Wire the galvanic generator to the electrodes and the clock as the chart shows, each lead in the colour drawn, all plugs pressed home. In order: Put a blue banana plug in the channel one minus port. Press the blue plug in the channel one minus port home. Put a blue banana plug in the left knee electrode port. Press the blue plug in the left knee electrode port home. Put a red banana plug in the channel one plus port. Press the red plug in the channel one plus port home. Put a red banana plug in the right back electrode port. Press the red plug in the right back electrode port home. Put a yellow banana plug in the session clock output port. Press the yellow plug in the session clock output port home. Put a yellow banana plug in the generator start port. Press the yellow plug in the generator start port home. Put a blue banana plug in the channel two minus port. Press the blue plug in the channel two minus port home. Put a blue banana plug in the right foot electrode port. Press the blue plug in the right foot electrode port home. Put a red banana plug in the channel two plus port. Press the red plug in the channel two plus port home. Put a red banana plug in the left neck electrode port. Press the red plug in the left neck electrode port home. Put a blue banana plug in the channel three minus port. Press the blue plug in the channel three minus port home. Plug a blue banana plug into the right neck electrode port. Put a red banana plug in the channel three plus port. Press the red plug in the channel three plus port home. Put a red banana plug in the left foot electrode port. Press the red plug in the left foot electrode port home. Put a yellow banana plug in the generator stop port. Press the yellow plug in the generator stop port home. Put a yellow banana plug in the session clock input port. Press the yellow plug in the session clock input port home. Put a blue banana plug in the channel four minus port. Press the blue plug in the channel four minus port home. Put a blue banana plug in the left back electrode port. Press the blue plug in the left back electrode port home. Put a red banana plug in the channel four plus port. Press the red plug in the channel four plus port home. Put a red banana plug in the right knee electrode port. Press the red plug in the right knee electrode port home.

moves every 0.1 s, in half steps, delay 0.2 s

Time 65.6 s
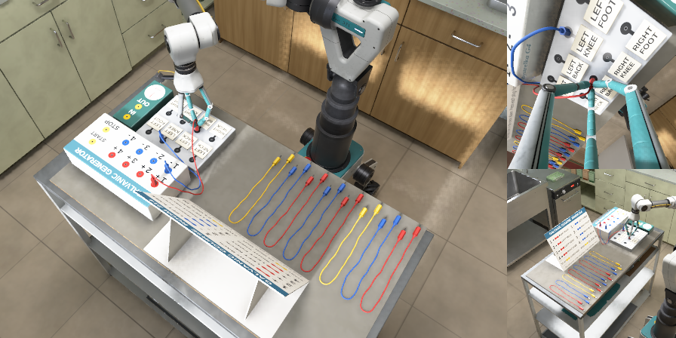C556 R457766470505599488560507580006t500490700i508505700m492504700e446704570

R504518500e500502504
R504526501i494496498
R502534501t500506498m507497498
R502534501t500507498i492495497m508496498
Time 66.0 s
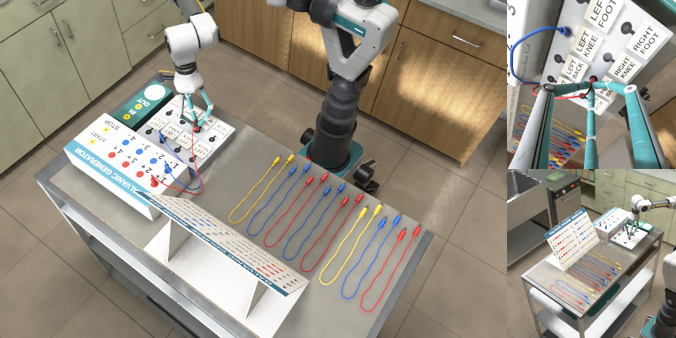C556 R457766470505599488560507580004t500491699i507504699m493504698e446704570

Ri491494497m509496498
hold
hold
R501520503t500503499i495497499m504498500
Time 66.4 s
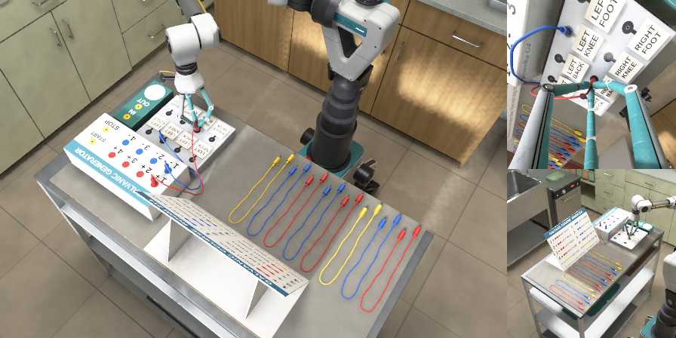C556 R457767470504599487560508580005t500491699i507505699m493503697e446704570

R501508503t500499500i500500501m500500501
R501502503i501501500m499501500
R504498501t500499500i501501499m499501500
R504496501t500498500i502501499m498502500
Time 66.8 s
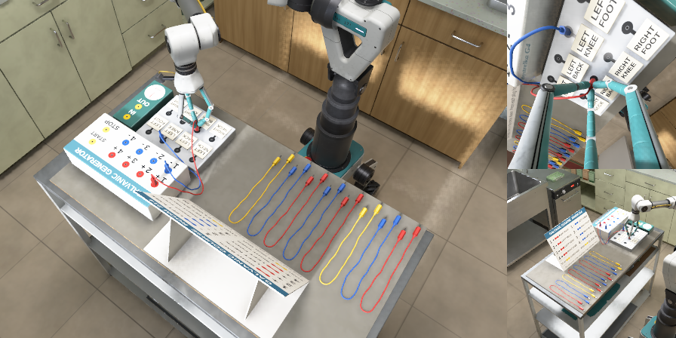C556 R457767470505599487560507580006t500490699i508505700m492503697e446704570

R506494502t500497500i502501500m497502500
Rt500494500i505502500m494503501
Rt500494501i505502501m496503502
Rt500497501m497502502
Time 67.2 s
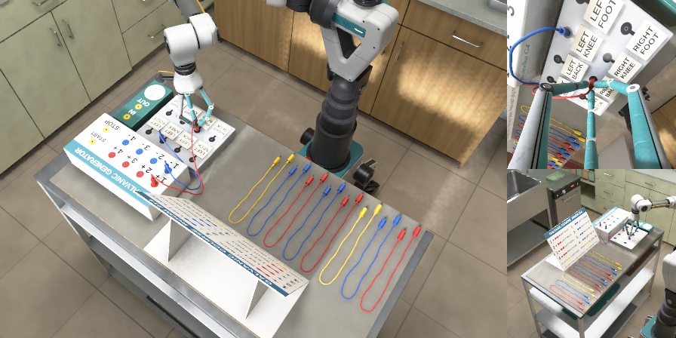C556 R457766471505599488560507580014t500486698i511507699m489506697e446704570

hold
Rm499501500
hold
R503498499
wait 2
R503498499t500505500i496498500m504498500
Ri496497500
